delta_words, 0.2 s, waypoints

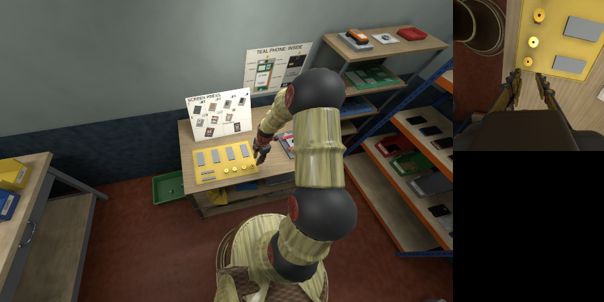R 187 872 497, 1 100 1, -44 0 90, 34. Base. Camera 966, 0 84 54, 100 0 0

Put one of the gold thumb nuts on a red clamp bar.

R left 23 down 20 near 10 ccw 1 tipleft 1 B500500500
